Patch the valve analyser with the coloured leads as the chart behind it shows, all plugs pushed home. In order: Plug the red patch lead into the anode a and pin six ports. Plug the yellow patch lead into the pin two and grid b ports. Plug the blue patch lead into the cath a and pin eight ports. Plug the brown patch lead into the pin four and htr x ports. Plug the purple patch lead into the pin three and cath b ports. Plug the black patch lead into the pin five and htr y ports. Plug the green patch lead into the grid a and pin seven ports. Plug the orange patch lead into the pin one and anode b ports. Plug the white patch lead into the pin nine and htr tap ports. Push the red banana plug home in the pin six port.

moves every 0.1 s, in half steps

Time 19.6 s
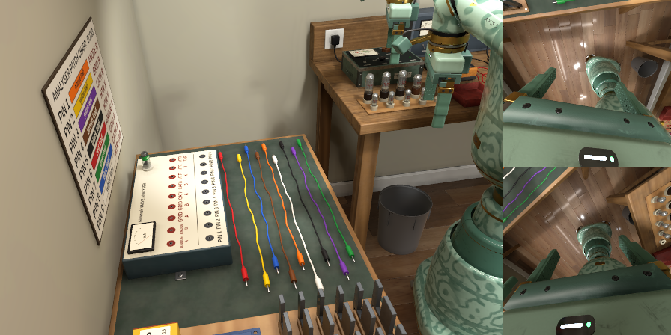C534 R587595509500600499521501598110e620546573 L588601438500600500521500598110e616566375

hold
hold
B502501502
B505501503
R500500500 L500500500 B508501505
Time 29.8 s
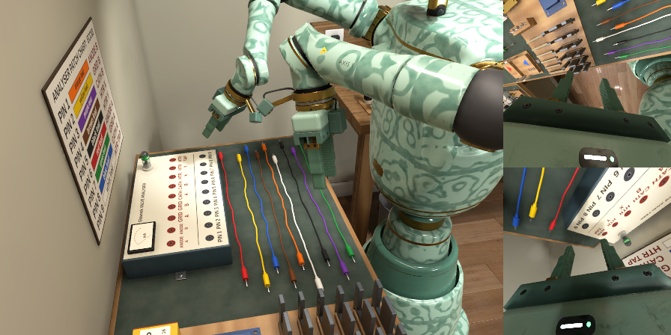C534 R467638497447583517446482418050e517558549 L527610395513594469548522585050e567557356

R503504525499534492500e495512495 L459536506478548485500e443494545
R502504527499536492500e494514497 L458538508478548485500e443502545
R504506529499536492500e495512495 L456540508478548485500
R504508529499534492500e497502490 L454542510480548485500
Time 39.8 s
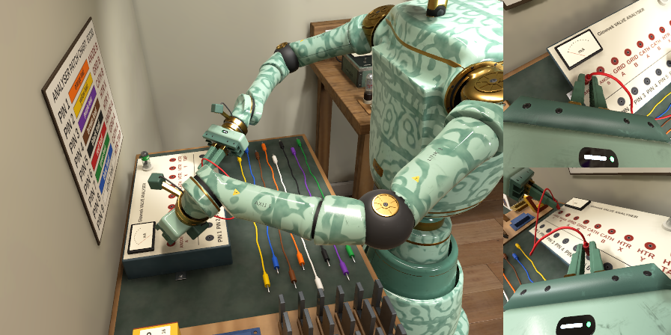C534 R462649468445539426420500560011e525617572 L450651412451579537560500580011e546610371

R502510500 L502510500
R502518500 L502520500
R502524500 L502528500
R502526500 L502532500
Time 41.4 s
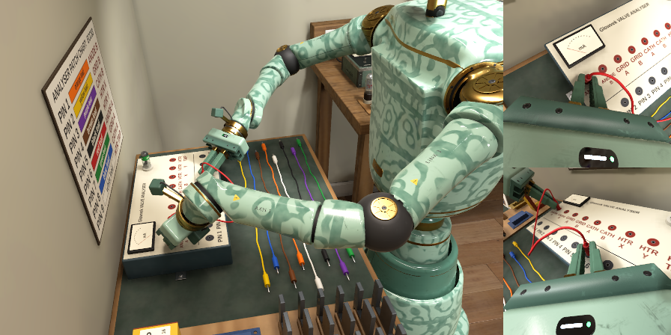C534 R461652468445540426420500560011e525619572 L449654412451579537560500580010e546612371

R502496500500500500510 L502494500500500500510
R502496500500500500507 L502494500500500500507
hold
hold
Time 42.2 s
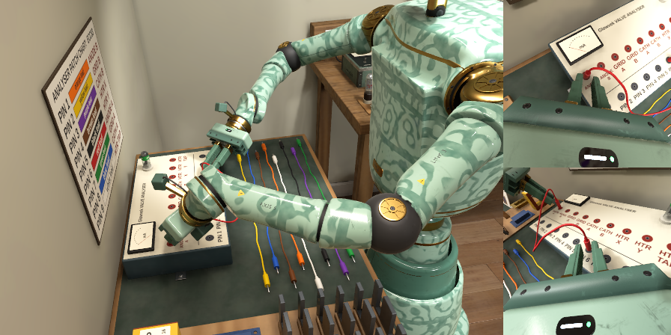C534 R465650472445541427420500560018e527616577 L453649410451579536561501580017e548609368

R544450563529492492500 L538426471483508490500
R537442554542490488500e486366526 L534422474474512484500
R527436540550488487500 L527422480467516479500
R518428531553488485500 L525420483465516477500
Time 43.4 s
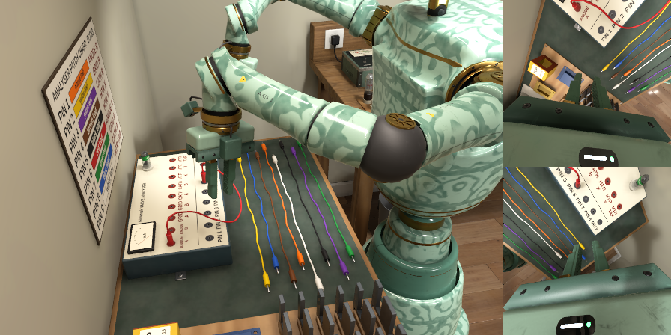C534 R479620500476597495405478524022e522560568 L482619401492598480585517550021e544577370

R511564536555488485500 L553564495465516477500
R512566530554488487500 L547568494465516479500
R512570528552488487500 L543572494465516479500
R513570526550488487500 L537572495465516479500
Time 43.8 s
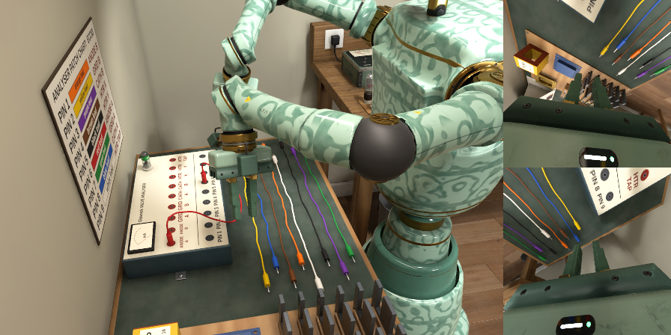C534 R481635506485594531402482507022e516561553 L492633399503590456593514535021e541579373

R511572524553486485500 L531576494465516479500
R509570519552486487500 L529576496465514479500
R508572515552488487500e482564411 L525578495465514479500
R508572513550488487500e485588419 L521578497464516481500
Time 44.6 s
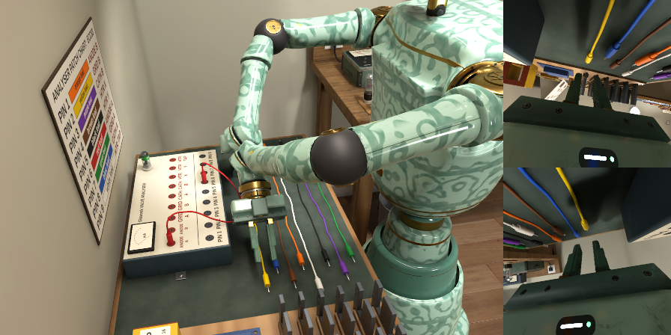C534 R484661512490562578401501487022e511585525 L500661398511562422599500514021e532593390

R502508500e499514506 L500508502
hold
R502502500
hold
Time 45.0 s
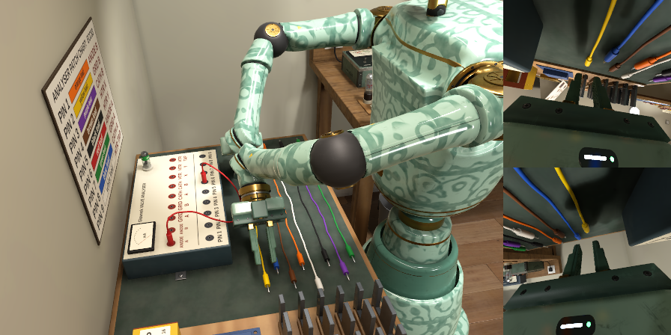C534 R484662512490562578401500487022e511587526 L500662398511562422599500514021e532594391

hold
hold
R495518505 L499516494500502500500
R493536509 L498534488
R494540511 L500540486
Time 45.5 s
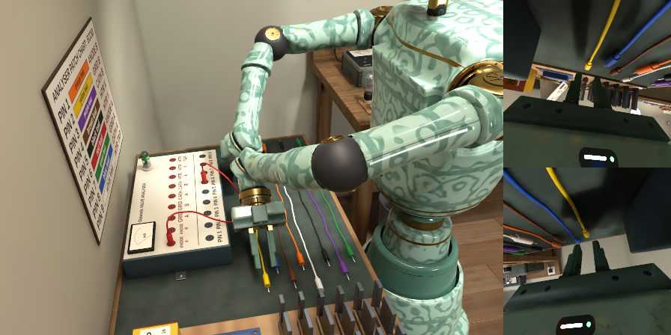C534 R483666513490562578401500487022e511591526 L500666397511562422599500514021e532598390

R497530508 L501530492
R501524504 L503522496
R502516500 L502516500
R502510500 L500510500
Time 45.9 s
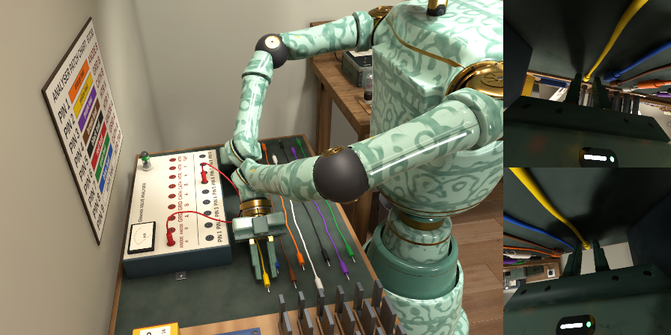C534 R483671514490562578401500487021e511595526 L500671395511562422599500514021e533602390

hold
R500504500500500500500
hold
R500504500500500500479 L500502500500502500479
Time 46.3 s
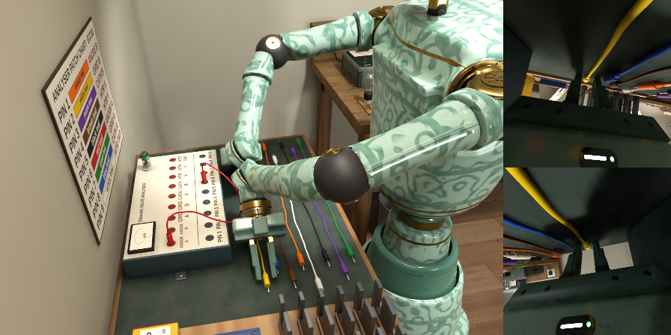C534 R483671514490561578401500487021e511595525 L500671395511561422599500514022e533602390

hold
hold
hold
hold
hold
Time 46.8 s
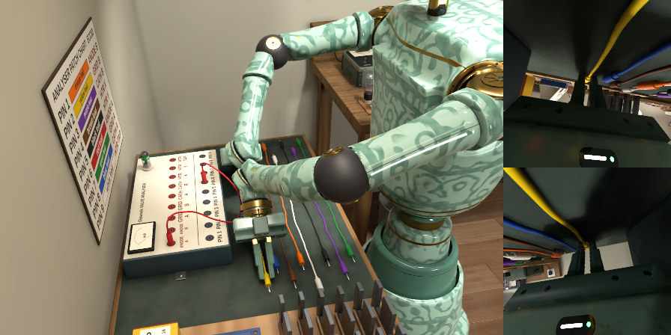C534 R483671514489561578401499487010e511596525 L500671396510561422599500513010e533602390

R505484495496502499500 L499486504504498503500
R508460489490504501500 L503464510509494507500
R513426476475510505500 L509436519520486517500
R517404464462516509500 L516416528533478525500e518432446
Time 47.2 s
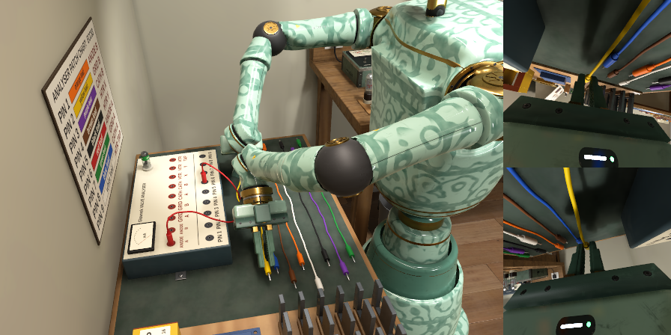C534 R485661510491571570400496492010e510587529 L501662399509570429598507519010e533595387

R507394450456520512500 L512408532539474528500e527434439
R492396442454520512500 L504408531541474528500
R473400434452520512500 L490408529540472530500
R457406429452520514500 L480408528540472530500
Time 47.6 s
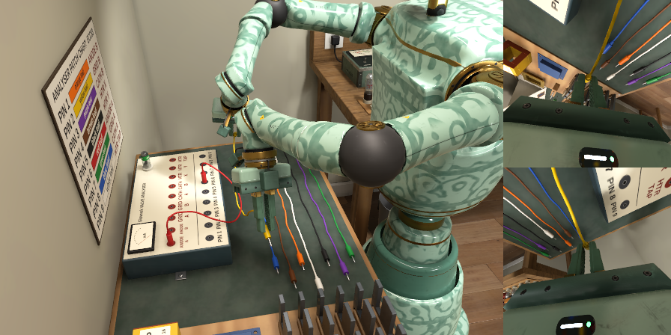C534 R481639498492590544401487509010e512571538 L500643405502589454589519542010e539582375

R448412426452520514500 L472412528540474530500
R440420421449518515500 L464416527540474530500
R433430412449520515500 L455420530542474530500
R428442405449520515500 L447426535540476532500
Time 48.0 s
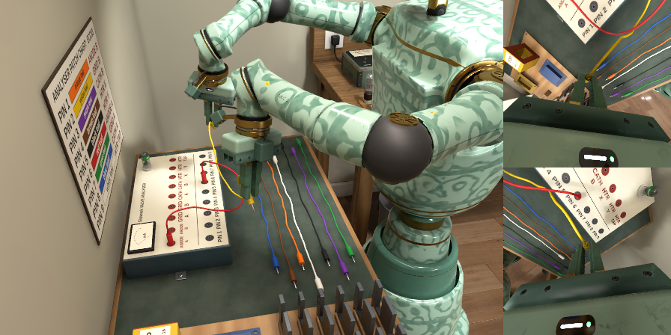C534 R469623480487599511405485529010e513567538 L492626411488597481574522563010e545576368

R425460399449520515500 L438440542540474532500
R424476393447520515500 L432458551540474532500e494522503
R422494390449520517500 L429488559542474532500
R426512391449518517500 L431518559542476532500
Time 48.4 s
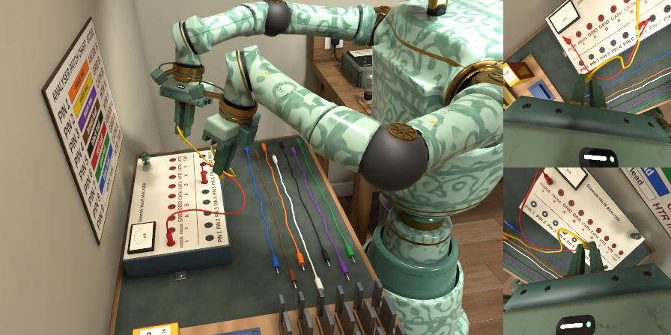C534 R453618458477595478412490547010e512573527 L478619422467594505556515581010e544580368

R438546405449518517500 L447552545542476532500
R454578425451518516500 L468580530540476532500
R476602456460516513500 L486600516535478527500
R493610481470510510500 L497604508525484522500
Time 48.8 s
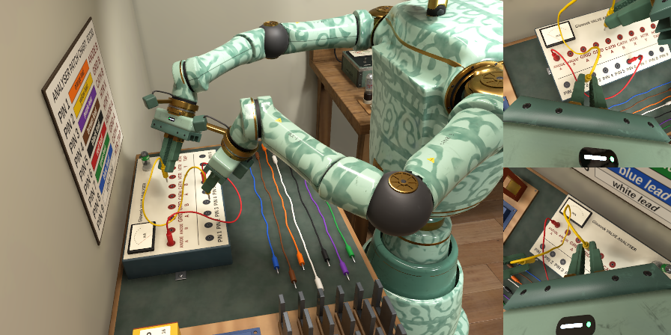C534 R444635445465582454419499559010e511587525 L471636428446582521540502592010e548597364

R501588496483504506500 L503584505514492512500
R504558499e501528508 L504556503
R504530501 L504530501
R504516501 L504516501
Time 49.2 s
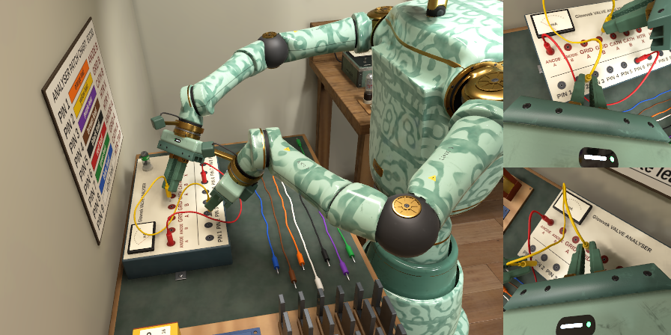C534 R444645445463579450420501560010e511595528 L471646428443579523538500593010e551606363

hold
R502504500 L502504500
hold
hold
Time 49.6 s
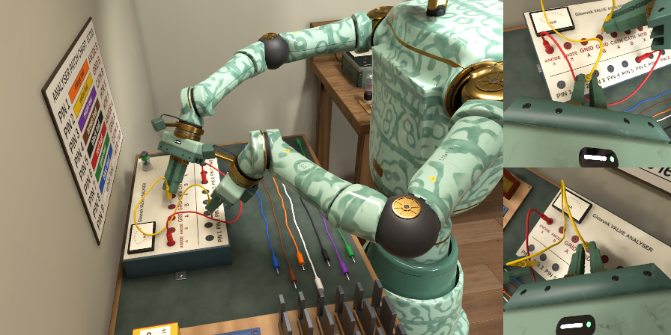C534 R444646445463579450420501560010e511595528 L471647428443579523538500593010e551606363

hold
R502502500500500502500 L502510500
R502506498 L500518498498500500500
R502506498500500502500 L497516494
R502504500 L493506491
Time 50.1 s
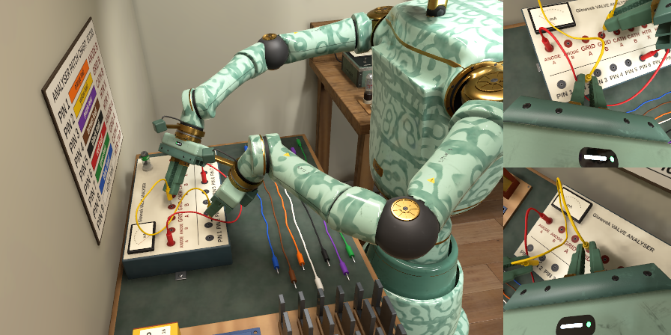C534 R445647444463578450420500560010e511596528 L471650427443579522538501593010e551608363

R502506502 L491500489
R502508500 L493498489
R500510500 L495502493
R500510500 L498508498
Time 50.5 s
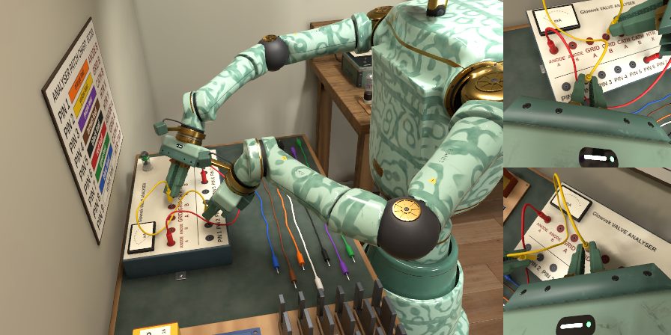C534 R445649444462578450420500560010e511597528 L469650425443579523538501593010e552608363

R502510500 L502510500
R502508500 L502508500
hold
hold
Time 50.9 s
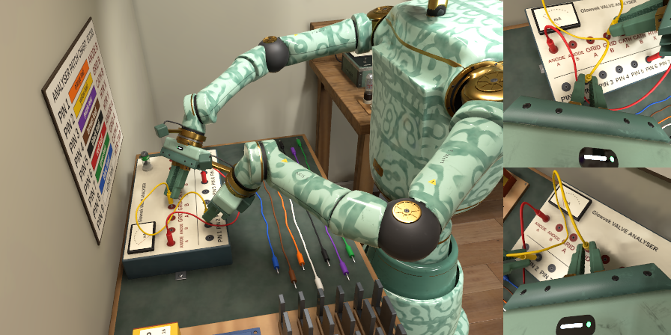C534 R445650445462578450420499560010e511598528 L469652425443579523538501593010e552608363

R502514500 L502514500
R502522500 L502522500
R502530500 L502530500
R502530500 L502530500
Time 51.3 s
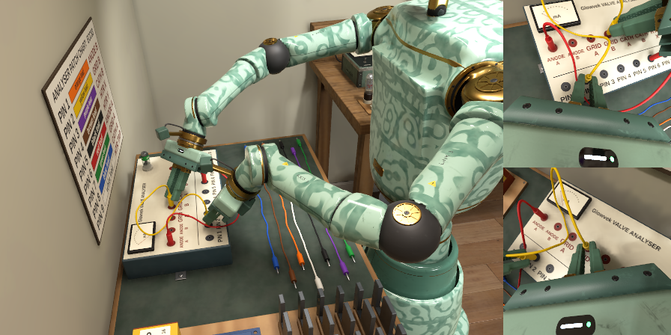C534 R445652445461577450420499560010e511599528 L469653425442578523538501593010e552610363

R502534500 L500534500
R502538500 L500538500
R502538500 L500536500499500494500
hold
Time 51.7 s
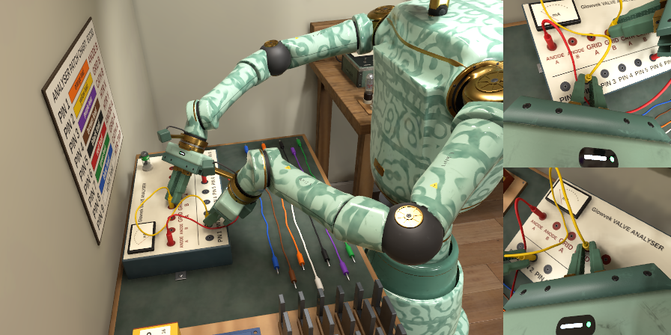C534 R445654445460576449420499560011e511601528 L469655425440577523537501593010e553611363

R502518500 L500518500
R502506500 L500508500
R502500500 L500502500
R502496500 L502498500
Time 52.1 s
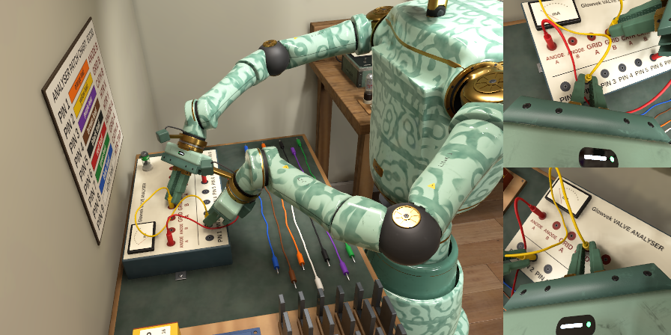C534 R445654445462578450420500560011e511600528 L469655425442578523538501593010e553611363

hold
L502496500
hold
hold
R502496500500500500510 L502498500500500500510
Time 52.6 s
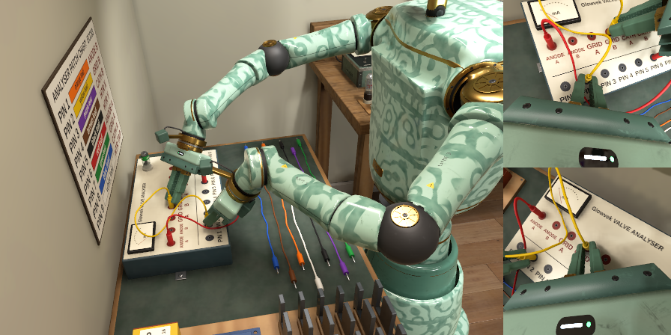C534 R444654444462578450420500560010e511600527 L469655425443579523538501593010e552610363

R502496500500500500507 L502498500500500500507
L502498500
hold
R505492507 L506492497
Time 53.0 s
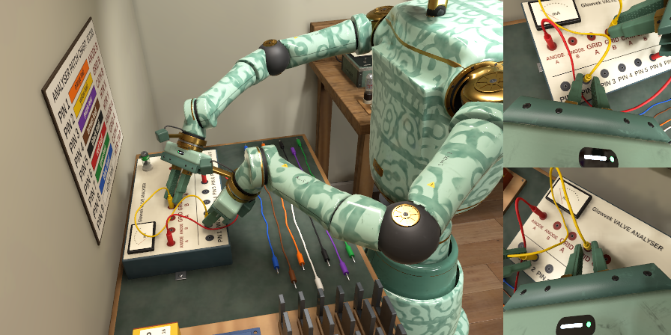C534 R445653444462578450420500560017e511600527 L469655425443579523538501593017e552610363

R514476516 L519476493
R524448532506498499500 L534450487494502497500
R534418547515494496500e493432552 L547428482485508490500
R537398552527490492500 L547414480476516481500
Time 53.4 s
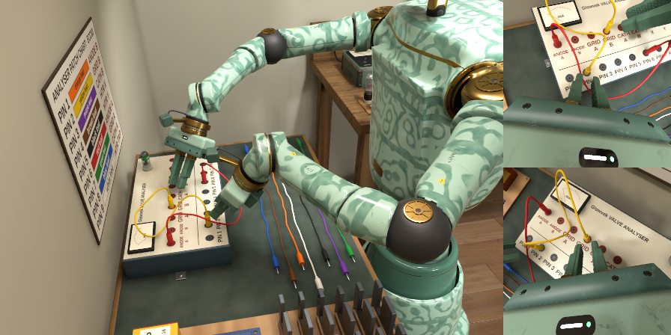C534 R449643450464581453419497558017e510592536 L475645423446581520540504592017e554604359

R534386549538486489500 L543410482467522473500
R533388553546482486500 L534408487462526468500
R539398566548482486500 L528408488458526468500
R548418587551480485500 L532410488458526468500
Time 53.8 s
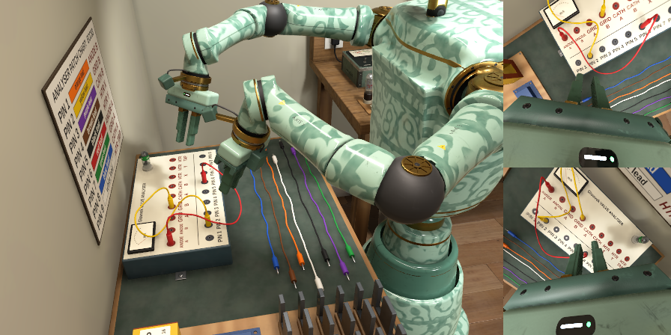C534 R456621462474594476412488547017e511574536 L483626419466594505556516581017e548586363

R559450611553480485500 L545420484458526468500
R566484622553480485504e517450541 L554456477458526468504e491446523
R566510624553480485500 L556510475458526468500e488458527
R564534620555480483500 L552556477456526466500
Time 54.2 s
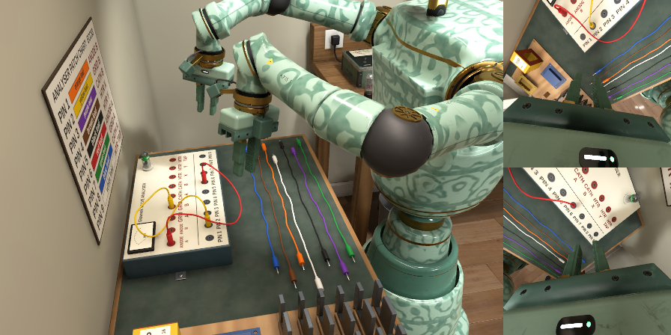C534 R469616486484598509406482528021e514563544 L493618415486597482574522563021e545573369

R561552615553480483500 L543576480456524468500
R556568605553480483500 L536584485460524468500
R552582594553480483500 L530584488460526468500
R547592581551482485500 L526586489460526468500
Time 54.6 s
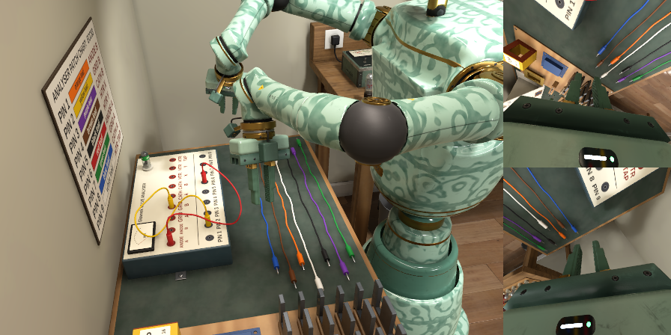C534 R480630508490590543401486508021e515564549 L501635411503589454589518541021e538575378

R542600572551482485500 L523588491460526470500
R536604561548480486500 L521588495460524470500e464556568
R529608550548480486500 L517588496460524470500
R521592535540484489500 L512576498469522476500
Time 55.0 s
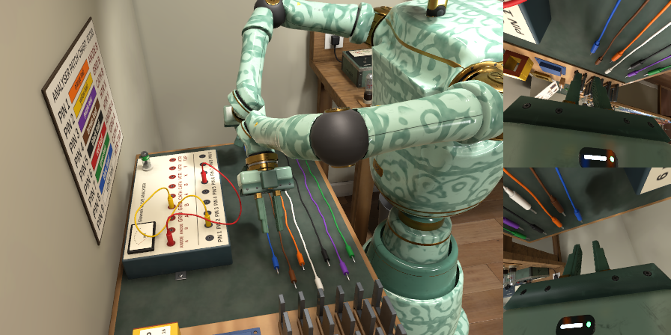C534 R487649521491573568400494492021e511575541 L504651410510572432597508523021e531586393

R514562518523492493500 L506550499482514485500
R507534507510496497500 L504528499491506493500
R504516501 L502516500
R502508500 L502508500
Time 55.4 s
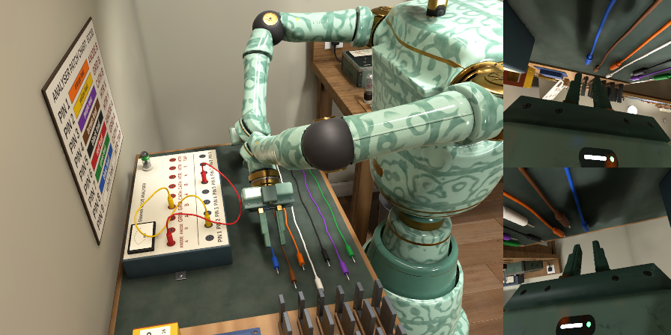C534 R489662524489561578401500486021e510583536 L505662409511561422599500514021e529592399

L502504500
hold
R500500500
L500498500
hold
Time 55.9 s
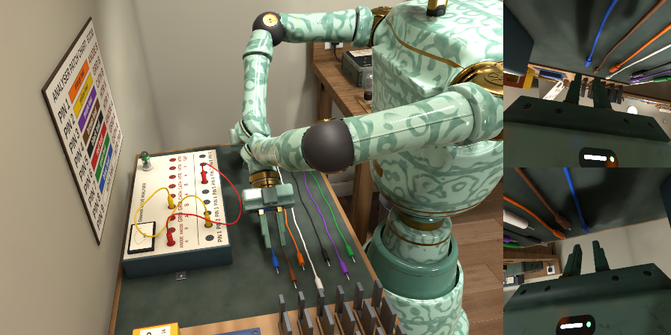C534 R489663524489562578401500486021e510583536 L505662409511562422599500514021e529593398

hold
hold
R497516504500502500500 L499516496500502500500
R495532507 L495532489
R495536507 L497538490
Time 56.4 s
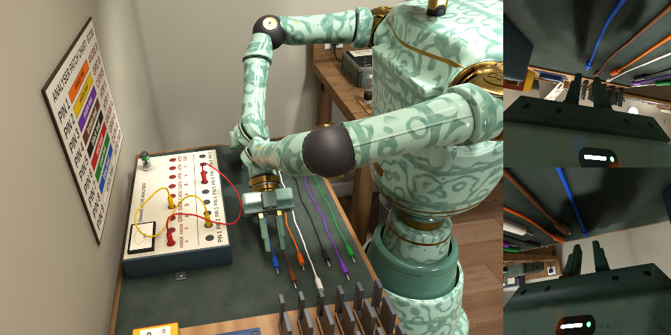C534 R489666525490562578401500487021e510586536 L505666408511562422599499513021e529596398

R497532508e501532506 L499532492
R501524504e501528506 L503522496
R502516502 L502516498
R500508500
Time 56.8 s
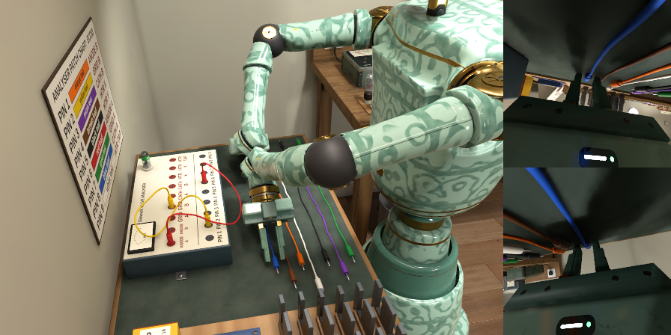C534 R488671526490562578401500487021e510592537 L505671407511561422599500513021e530600398

L500504500
hold
hold
R500502498500500500479 L502504500500500500479
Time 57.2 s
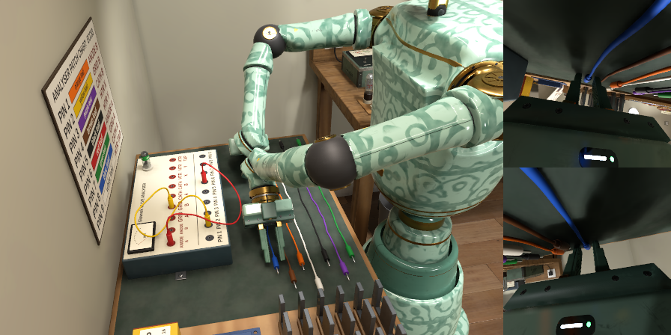C534 R488671526490562578401500487019e510592537 L505671407511561422599500513022e530601398

hold
L500504500
hold
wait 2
R503484494494502499500 L499484506503498505500
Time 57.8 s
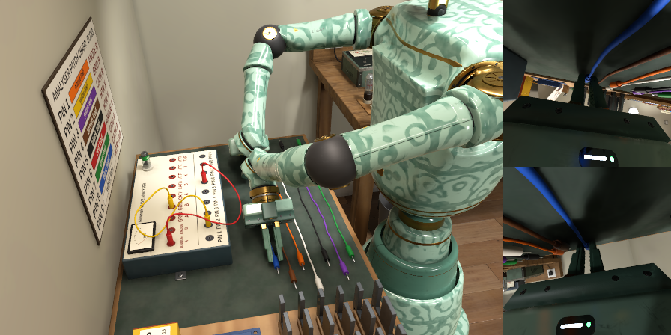C534 R488671526489561578401499487010e510592536 L505671407511561421599499513010e530601398

R506464489490504501500 L498462512509494509500e498470486
R508438483477510507500 L499430524518484519500e499440478
R511424477464516509500 L497408534526472528500e504422470
R506416475456518512500 L484398540532468535500e508418471
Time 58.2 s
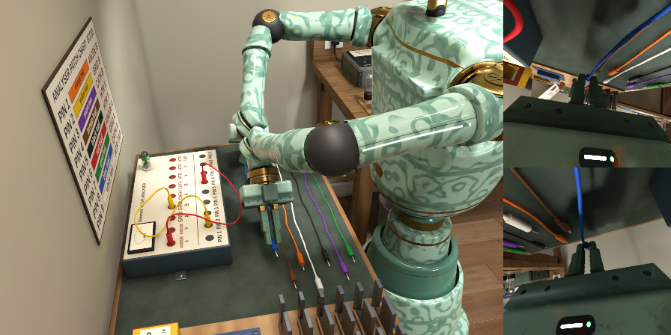C534 R489660522492573568400494494010e510581544 L504658412510571431596511524010e530589394

R498418473454518512500 L472402541532466535500e512428473
R488418472454518512500 L456408540532466535500e510442483
R481418473456518512500 L446412541531468537500e510454487
R475420474456518512500 L438420540531468537500
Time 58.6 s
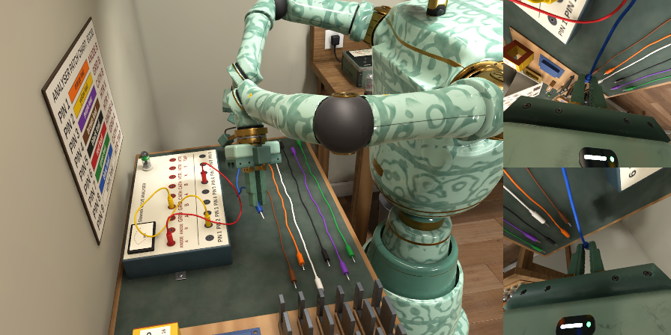C534 R487643517491591541402486510010e515571559 L496639421503587451582526551010e533576389

R470424472456518510500 L432424541531468537500
R462428468456518512500 L425432544531468537500
R458432466456518512500 L423440548531470537500
R455438463456518512500 L418452551533470537500
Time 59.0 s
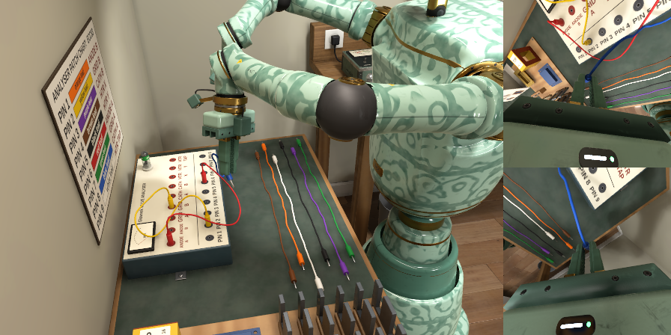C534 R480627510487598511405484528010e519568568 L480624430488595471560531574010e533572391

R450446455456518512500 L414460555533468537500
R443462446456518514500 L409474560533468537500
R440478439454518514500 L406488564531468539500
R442502437454516514500 L408504566531468539500
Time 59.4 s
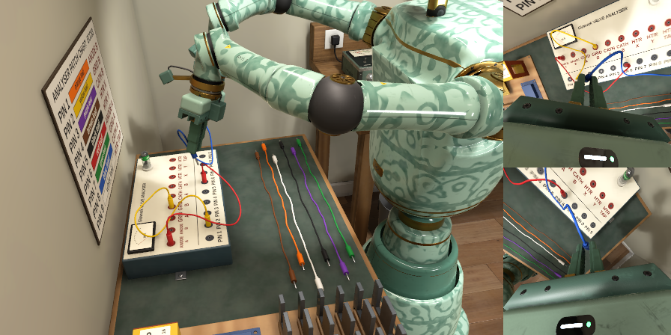C534 R468618499478596482411488545010e519571570 L461618442468594488532523592010e530574399

R448526440454516514500 L412520565531470539500
R464556455454518514500 L430550553533470539500
R483580473458518512500 L450580540531470537500
R498598488468512510500 L473606522524478528500
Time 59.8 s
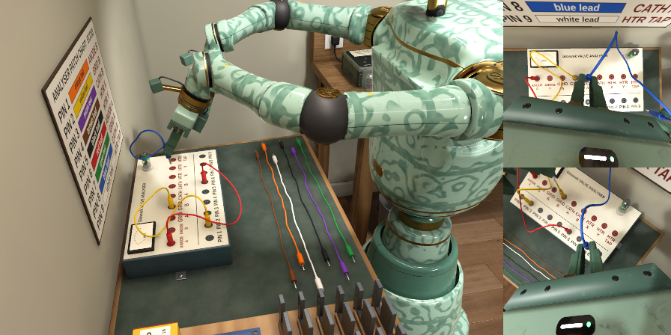C534 R459628490466583456419497558010e519585574 L445627453445584498505506600010e528584405

R503602494483506506500 L492614511514488518500
R504582499 L502590502507494509500
R504552499498500500500e502520500 L504558501
R504526499 L504528501
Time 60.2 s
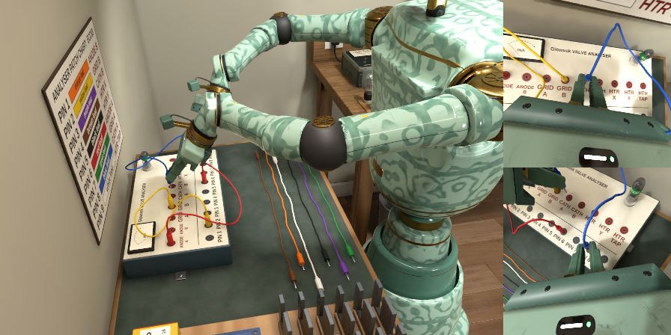C534 R459645489463579451420500561010e521595576 L444645454438579500499500600010e528595404

R504512501 L504514501
L502508498
R502502500
hold
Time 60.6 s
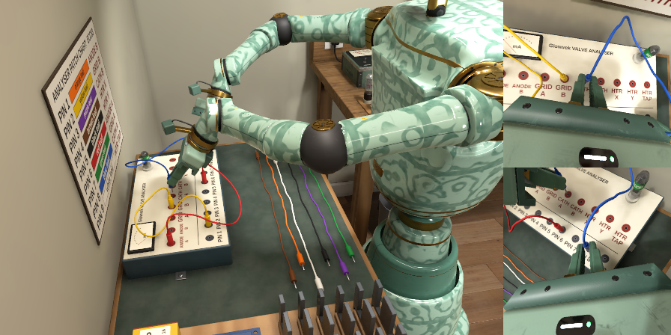C534 R459646489463579451420501560010e521595576 L444648454439579500499500600010e528596404

hold
R502500500
hold
hold
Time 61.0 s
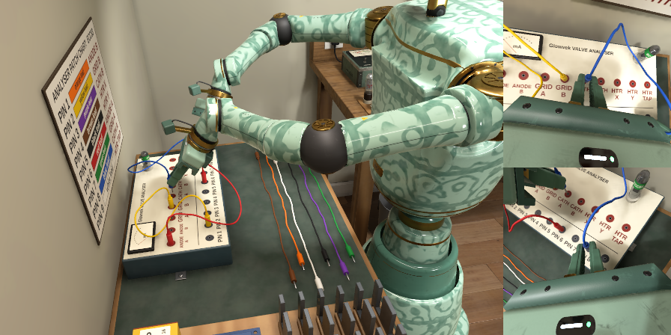C534 R460647489463579451420501560010e521595576 L444648454439579500499500600010e528596404

hold
hold
hold
hold
